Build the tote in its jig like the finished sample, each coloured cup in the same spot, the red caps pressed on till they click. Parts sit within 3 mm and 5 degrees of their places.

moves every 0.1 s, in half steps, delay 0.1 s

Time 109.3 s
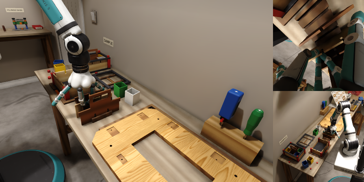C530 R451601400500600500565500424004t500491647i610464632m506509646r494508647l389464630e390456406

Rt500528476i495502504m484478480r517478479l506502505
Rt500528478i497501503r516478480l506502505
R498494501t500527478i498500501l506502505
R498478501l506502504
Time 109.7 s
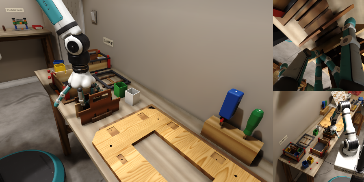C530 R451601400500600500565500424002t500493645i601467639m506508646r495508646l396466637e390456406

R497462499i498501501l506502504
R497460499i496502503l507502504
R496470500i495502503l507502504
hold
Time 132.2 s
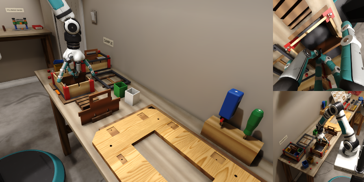C530 R424595453494600498435497576002t500492646i594469643m506507646r494507645l410471645e376447433

Rt501527479r513478481
Rt501527479m487477481
R499498498t501527479
Rt501527479
Rt501527479
Rt501527479
R499500498t501527479
R500504496t501527479
Rt501527479
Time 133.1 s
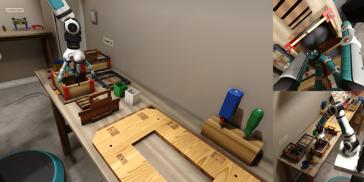C530 R424595452494600498435497576002t500492646i594469643m506507646r494507645l410471645e377447433

R499502498499498498500t501527479
Rt501527479r512478481
R497500499t501527479
R499500498500502500500t502527479
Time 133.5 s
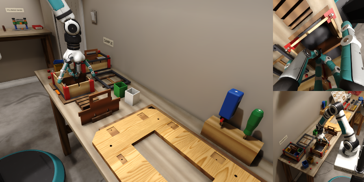C530 R425596452495600498434498575002t500492646i594469643m506507646r494507645l410471645e377447433

R499500498500506500500t502527479
R499500498t502527479
Rt502527479
R497502499500496500500t502527479
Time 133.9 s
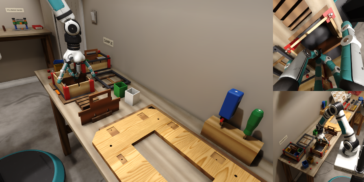C530 R425596452495600498436498577002t500492646i594469643m506507646r494507645l410471645e377448433

R497502499502494499500t502527479
Rt502527479
R499500498500500500500t502527479
Rt502527479
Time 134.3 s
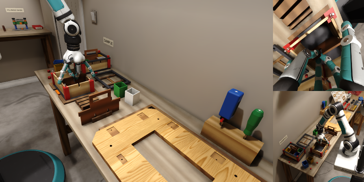C530 R424597452495600498434498576002t500492646i594469643m506507646r494507645l410471645e378448433

R499500498500504500500t502527479
Rt502527479
R499500496500500500500t502527479
R499500498t502527479
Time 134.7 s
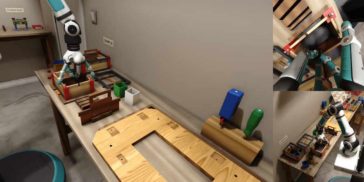C530 R424597452495600498436498576002t500492646i594469643m506507646r494507645l410471645e378448433

Rt502527479
Rt502527479
Rt502527479
Rt502527479
R497504499t502527479
R498512501t502527478
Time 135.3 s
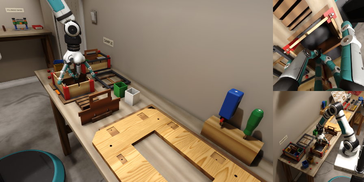C530 R424598452495600498435498576002t500492646i594469643m506507646r494507645l410471645e378448434

R498516501499498498500t502527478
R497512499t502527478
R497506499t502527479
Rt502527479
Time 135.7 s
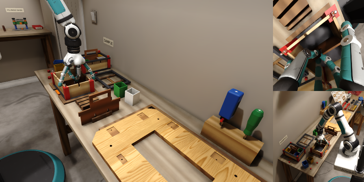C530 R424601453495600498435499576002t500492646i594469643m506507646r494507645l410471645e380450435

Rt502527479
Rt502527479
Rt502525482m488479483r511480484
Rt501512493m495490494r505490494
Rt500500499m500500501r501500500
Rt500500499m500501500r500501500
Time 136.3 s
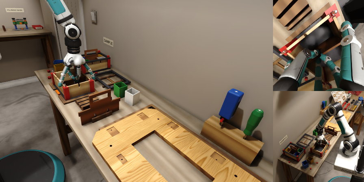C530 R424601453495600498435499576003t500491646i594469643m506508646r494508646l410471645e380450435

Rt500500499m500500499r500500499
Rt500500499m500500499r500500499
Rt500499499m501501499r499501499
Rt500499499
Rt500499500
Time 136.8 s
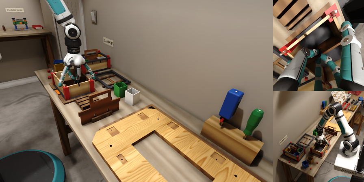C530 R424601453495600498435499576008t500489646i594469643m507510646r492510646l410471645e380450435

R499484498
R499464498t500499500i505498497l494498496
R501444491497512499500t500498501i510497493m500501501r500501501l487496492
R506430483494528496500i513496490m501501501l484495490
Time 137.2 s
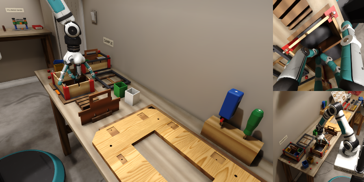C530 R425596453495600498435499576010t500487646i597468642m508510646r492510645l407470643e375446433

R515444473493546492500i512496491m501501501l487496491
R521470466491562488500t500499500i509497492r500501500l490497492
R527490464491570486500i506498495m500501500l496498496
R529494463492572486500
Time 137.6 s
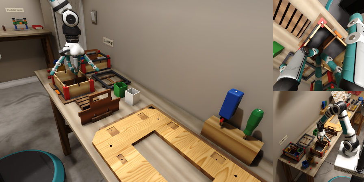C530 R428586446500600493468507595012t500486646i610464631m509511647r492511646l392465634e371442429

R525496460494572483500l496499496
R524496461493572481500
R524496461495570481500
R526496462497570480500
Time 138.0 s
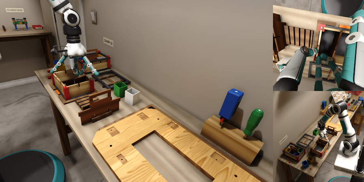C530 R434586438507599486522512597013t500485646i613463629m508512646r492512646l392465633e372443428

R525496460498572479500
R525496460500572477500
R525496460501570474500
R524496463501570474500
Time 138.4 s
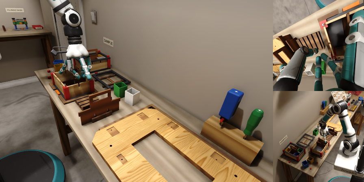C530 R441585430514597479569505572013t500485646i613463629m508512646r492512646l392465633e373443426

R524496463503570473500
R526496462504568473500
R525496460506568470500
R524496461506568470500
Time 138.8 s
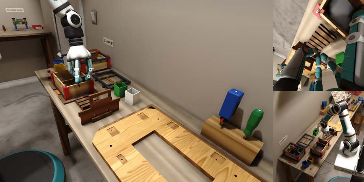C530 R447584422521594473595488530013t500485646i613463629m508512646r492512646l392465633e375444424

R524496461508568469500
R526496462509566467500
R526496462511566466500
R524496461512566465500
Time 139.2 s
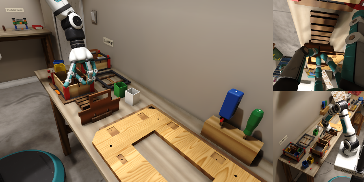C530 R453584414527590466592465481013t500485646i613463629m508512646r492512646l392465633e377445423

R522502462512562465500
R523510465511558466500
R518526474509546473500
R511538483505528481500
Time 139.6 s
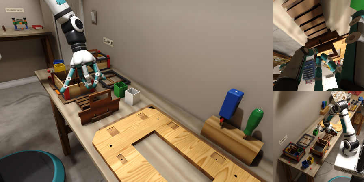C530 R457585407532587461567451445013t500485646i613463629m508512646r492512646l392465633e380447422

R503536492503514490500
R499522496
R497508499
hold
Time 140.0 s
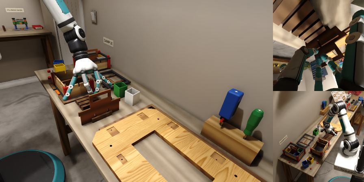C530 R459592404534585459554447435013t500485646i613463629m508512646r492512646l392465633e386452422

hold
hold
hold
R510508486502500499500
R519520476
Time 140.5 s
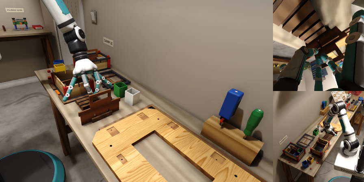C530 R460593403534585460555447435013t500485646i613463629m508512646r492512646l392465633e386452421

R517534478
R508540488
R502534495
R499522498
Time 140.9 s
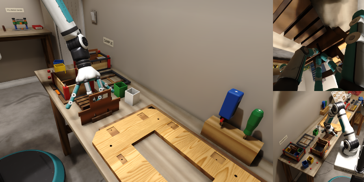C530 R463601400534585460554448435013t500485646i613463629m508512646r492512646l392465633e392458420

R497508499
hold
R497498499
hold
Rt500501500m499499500r500499500l495498496
Rt500504500m497496500r502496500
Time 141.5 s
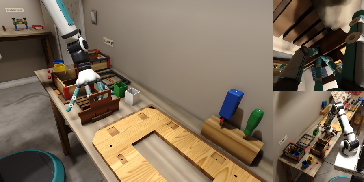C530 R463602400534585460554447435013t500485646i613463629m508512646r492512646l392465633e393459420

Rt500504500
Rt500499500m497496500r503496500
Rt500502498m499498498r501498498
Rt500506497i498501502m497496497r503496497l503501503
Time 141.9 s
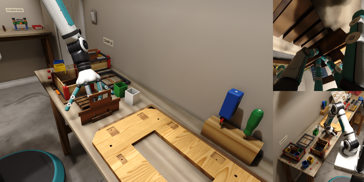C530 R463602400534585460554447435009t500486647i613463629m507509648r493510647l387464629e393459420

Rt500509495i495502505m496494495r504495495l506502505
R497498499i493502506l506502505
Rt500508496i493502506m495494495r504494496l506502505
Ri494502505l506502505
